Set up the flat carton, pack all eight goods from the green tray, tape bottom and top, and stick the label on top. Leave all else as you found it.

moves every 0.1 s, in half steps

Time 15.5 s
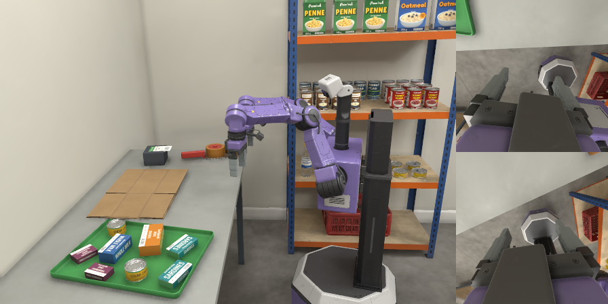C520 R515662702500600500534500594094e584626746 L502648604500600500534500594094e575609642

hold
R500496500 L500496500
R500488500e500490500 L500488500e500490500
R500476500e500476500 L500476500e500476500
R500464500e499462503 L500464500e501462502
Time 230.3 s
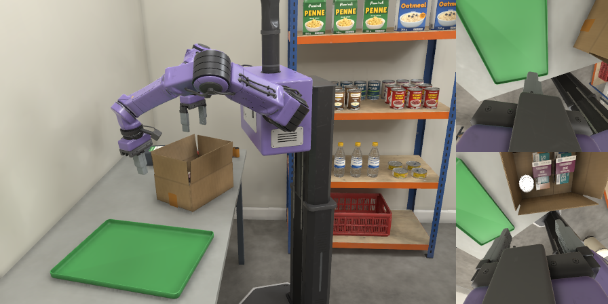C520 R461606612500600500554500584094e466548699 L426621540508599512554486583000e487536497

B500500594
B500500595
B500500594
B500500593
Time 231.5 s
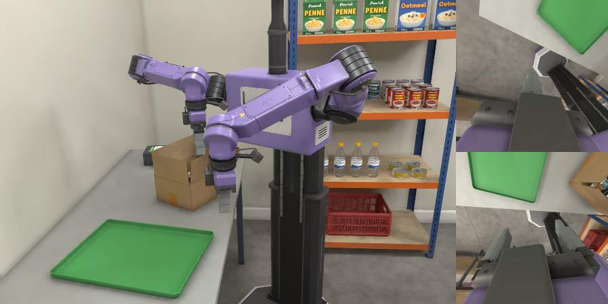C520 R472606552500600500484500599094e417548619 L494621474498599514485486598000e568536483

B500500568
B500500564
B500500560
R498500501 L498500501 B500500555
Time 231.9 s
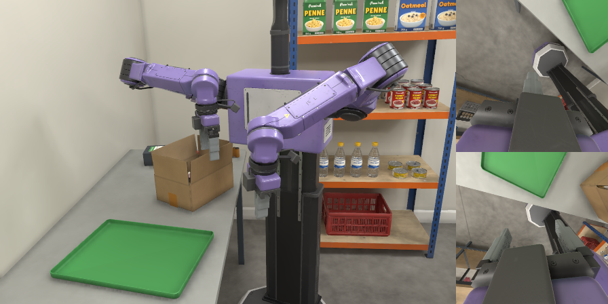C520 R480606539500600500467500594094e415548595 L516621467495599513468486594000e589536489

B500500550
B500500545
B500500541
L498500501 B500500535
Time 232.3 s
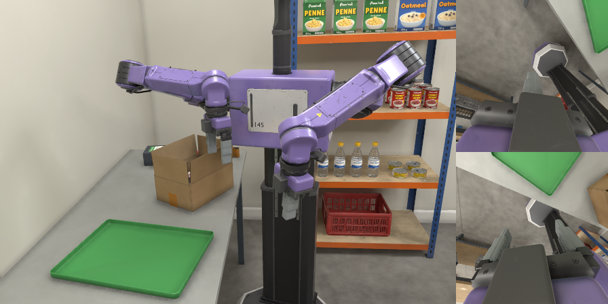C520 R488606532500600500455500589094e416548578 L532621464494599513456486589000e602536495

R499500503500502500500 B500500530
B500500524
B500500518
L496498502 B500500512
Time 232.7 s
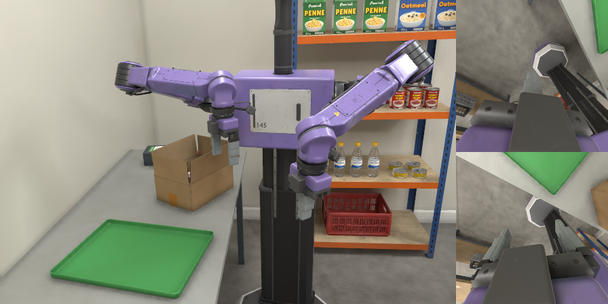C520 R492606529500600500450500587094e418548569 L540621464493599512451486586000e609536500

B500500507
B497500503
L500500500 B487500500
B472500499
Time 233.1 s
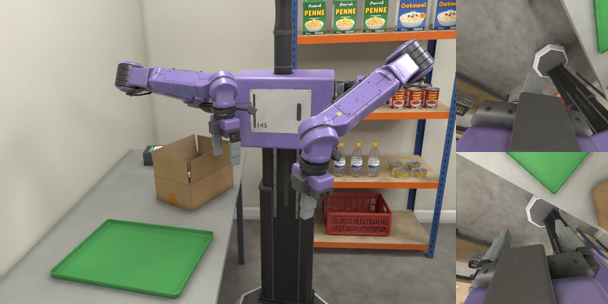C520 R493606530500600501450499586094e419548569 L541622466493599513450486585000e610535502

B457500499
B446500500
B438500500
B435500500
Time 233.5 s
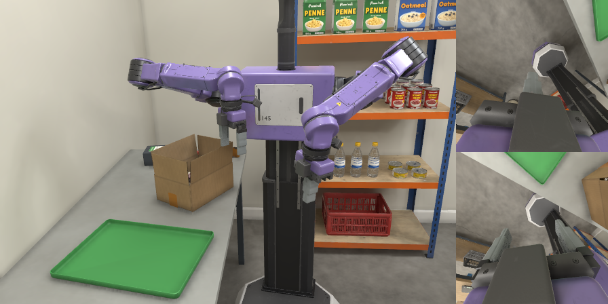C520 R499606553500600500450500586094e424548588 L547621488493599512450486586000e615536521

B436500500
B442500500
B450500500
B463500500
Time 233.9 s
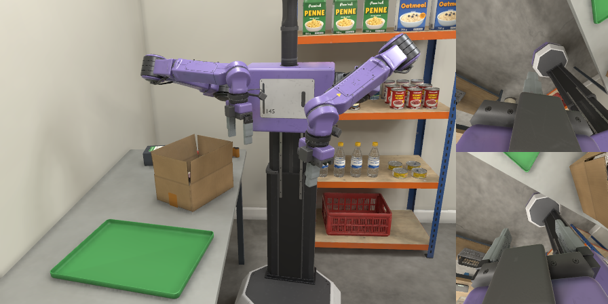C520 R504606575500600500450500586094e430548611 L553620510493599512450486586000e621536544

B477500500
B491500498
B499500493
B502500485
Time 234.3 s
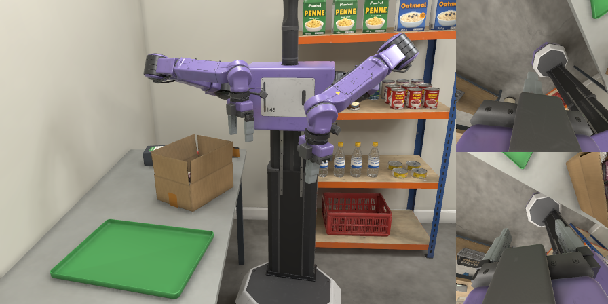C520 R505606578500600500451500587094e431548618 L553621513493599512451486586000e622535550

B501500475
R498498505 B500500465
L498496508 B499500456
B500500448
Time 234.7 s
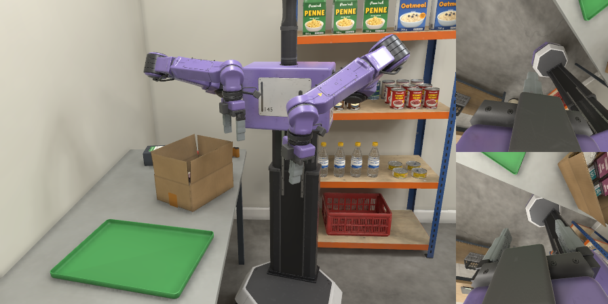C520 R498606584500600500460500591094e429548629 L539621515494599513460486591000e614536544

L496500500 B500500440
B500500433
R497502499 B500500427
B500500422
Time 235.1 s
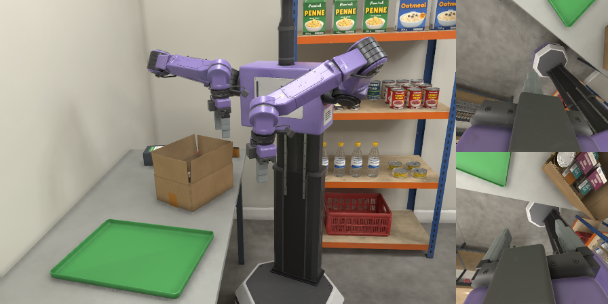C520 R487606596500600500478500597094e428548653 L515621520497599514478486596000e594536536

L499498503 B500500418
B500500415
B500500412
B500500411
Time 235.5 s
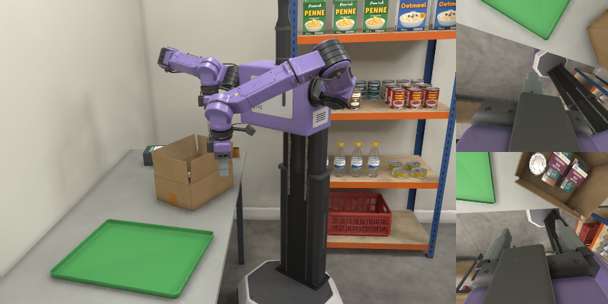C520 R478606615500600500501500600094e434548683 L486621535500599514501486599000e568536531

B500500410
B500500411
R501498502 B500500413
L501500502 B500500417
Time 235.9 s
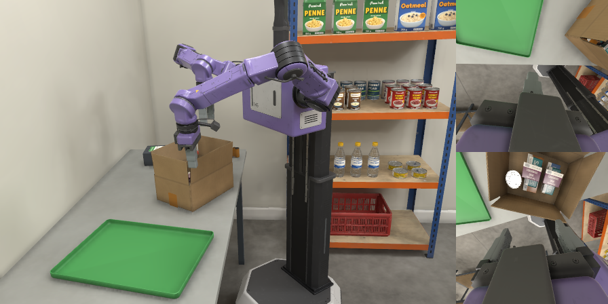C520 R473606635500600500526500597094e447548713 L462621556504599514525486596000e540536532

B500500421
B500500426
R502500499 B500500431
B500500438
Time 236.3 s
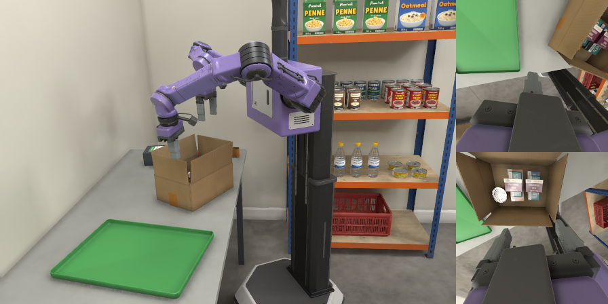C520 R473606653500600500545500589094e464548734 L446621577506599513544486589000e516536538

B500500446
L501500497 B500500454
B500500463
R501500497 B500500472
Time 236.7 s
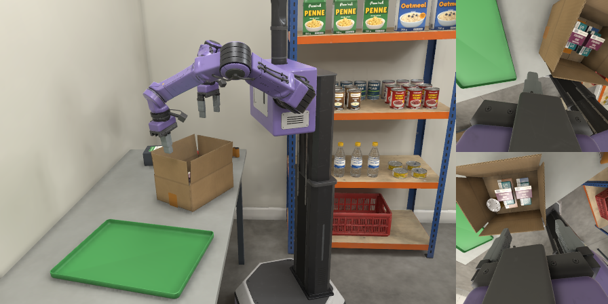C520 R475606664500600500555500583094e477548746 L438621592508599512555486583000e502536545

L503500496 B500500482
B500500491
hold
R501498497 L501498497
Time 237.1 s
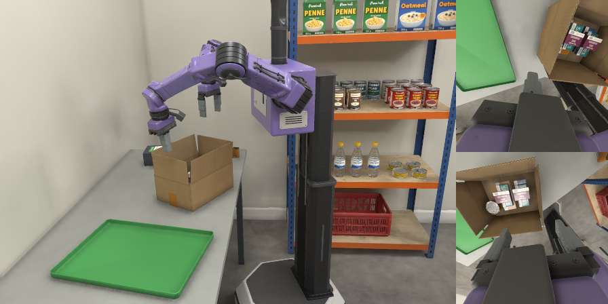C520 R475606665500600500557500582094e480548749 L437621594508599511557486581000e499535547

hold
hold
R500500500
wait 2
R482540521500502500500 L474512541504502498500
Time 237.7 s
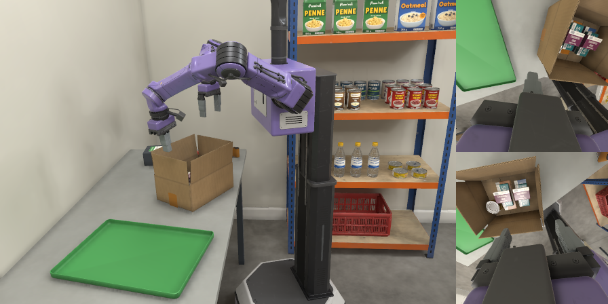C520 R475606665500600500557500582094e480548749 L437621594508599512557486581000e499535547

R462580543500504500500 L451524583507506496500
R447614562500508500500e520580551 L429536619508508494500
R444620566 L426542625508508494500
R460612548500506500500 L444558595
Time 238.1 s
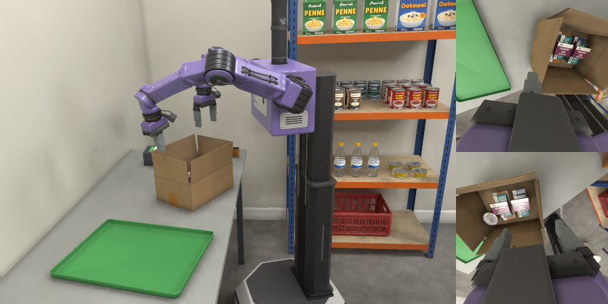C520 R468621673501600500560500580094e483558755 L428626610512598515559481579000e489543560

R480600526 L469572557
R494590506 L490582519503502501500e477558521
R498580496 L500580504
R490554485 L508554511
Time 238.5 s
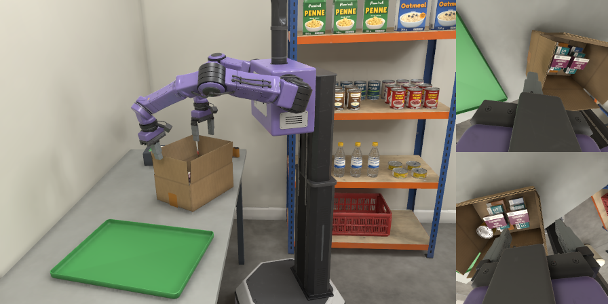C520 R465638676501600500561499579094e482565756 L424638617513598516560479577000e483554567

R480524475 L518524529503500501500
R467504459e460502458 L532502547509500495500
R463500447 L542504554517500489500
R457508437 L549518558525500480500
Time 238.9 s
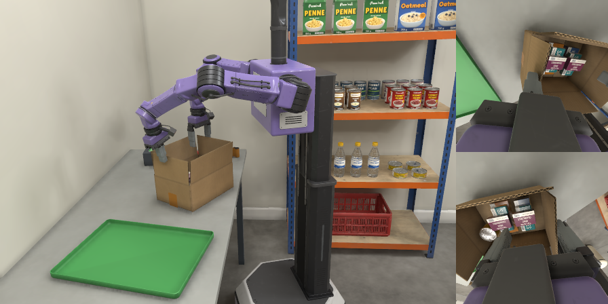C520 R460641671501600500561499579094e476566750 L428642623515597520559475576000e483555568

R454518434 L550534560531500477500
R454528438 L546552557533500473500
R460536446 L541566551533500473500
R468540456 L529570534533500473500
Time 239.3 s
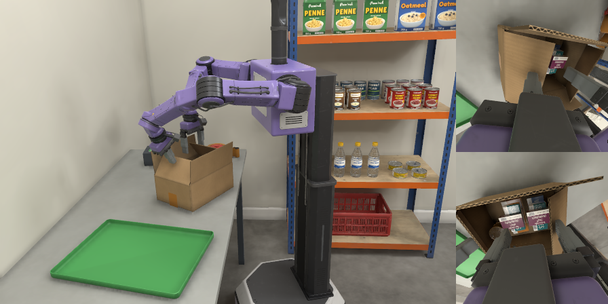C520 R453645661501600501561499579094e468566739 L436648633528588537554453570000e481564567

R472542465e480526466 L517568520532500474500
R479542473 L509560509524500481500
R481542476 L506552503514500488500
R485546481 L503538501
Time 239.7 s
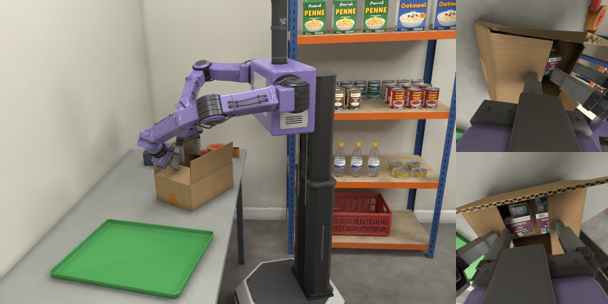C520 R449652656501600501561499579094e465570733 L438658636539577550547436561000e481578569

R487550484 L501522497502500499500
R489552488e494532485
R494548492
R495534496
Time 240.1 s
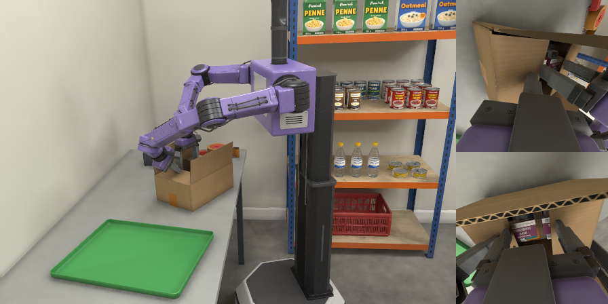C520 R447661654501600501561499579094e463575730 L439660637539576552547435560000e481580569

hold
hold
hold
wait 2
L497502499
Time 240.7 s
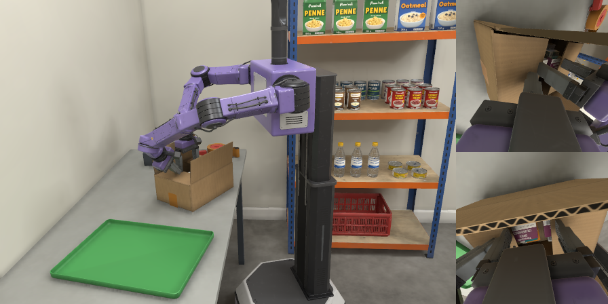C520 R447663654500600500561499579094e463576729 L439661636539577551547436561000e481580569

hold
hold
L499502498
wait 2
L502458483504498512500
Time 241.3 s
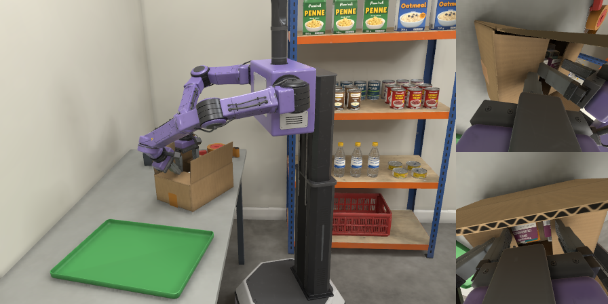C520 R447663654500600500561499579094e463576729 L438661636539577551547436561000e481580569

L505416466508498523500e520426406
L509380452512498532500
L514372450514498535500
L526380446514498535500
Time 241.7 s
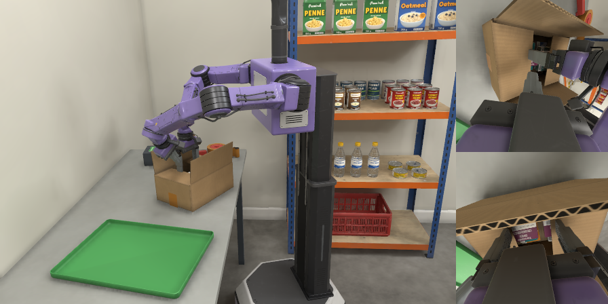C520 R447663654500600501561499579094e463576729 L440642629524579557557441557000e485567552

L539394441514496535500
L567426435514498535500
L591458432513498534500
L609486433512498532500e630496386
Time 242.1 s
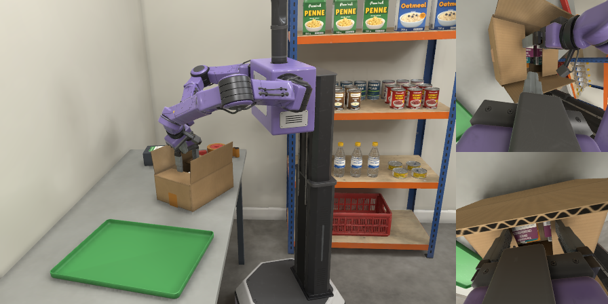C520 R447663654500600500561499579094e463576729 L452630617506577563568450555000e501556531

L611502437511498528500e635516397
L594528450510500524500
R499502498 L565548465507500517500
L521544493
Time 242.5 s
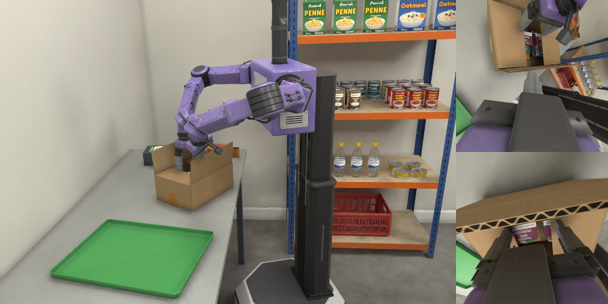C520 R447663654500600501561499579094e463576729 L467635609494574567574457553000e521560516

L480522517
L448504539500500500500
L435502548
L435512548
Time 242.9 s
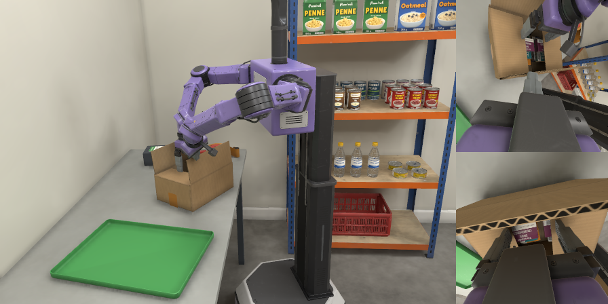C520 R447663654500600501561499579094e463576729 L459636615494574567574458553000e514560520

L438520546
L441532543
L445542541
L452554534
